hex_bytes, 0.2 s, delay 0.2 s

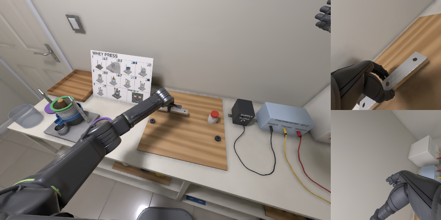R 335 50 369, -24 0 97, 92 33 23, 81, tips 13 -10 103, 18 89 104, 3 90 105, -11 90 102, -24 88 86. L 26 579 516, 0 100 0, -26 0 -97, 28, tips 13 -20 104, 20 -60 105, 6 -60 105, -8 -34 51, -17 -33 46. Base. Camera 1493, 0 75 66, 100 0 0

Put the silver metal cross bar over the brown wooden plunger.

7FF7FC80280080080000080080080080080080080080080080080080080080080064A89F689800800800D668008008008008008008008008008018017F27FD7F27EA800800800
